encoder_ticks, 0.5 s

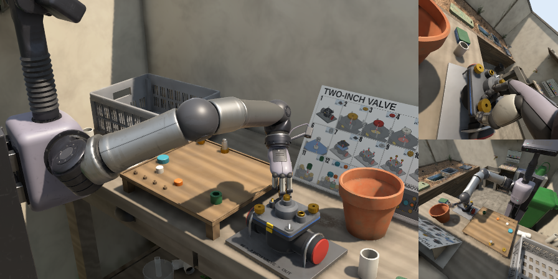R joints 122 35 39 72 104 102 -35, 517 -318 120, 0 0 -100, -56 -83 0, 22, tips 11 22 104, 20 56 106, 5 56 105, -8 34 50. Torso joints 774. Base. Camera -179 -1133 768, 46 78 -42, 85 -53 -4
3434,2445,2494,2872,3236,3207,1652,22,11,22,104,20,56,106,5,56,105,-8,34,50,774,0,0,2048

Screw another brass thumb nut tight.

3613,2643,2431,3231,2911,2926,1214,29,12,18,104,20,60,106,5,60,105,-8,34,51,774,0,0,2048
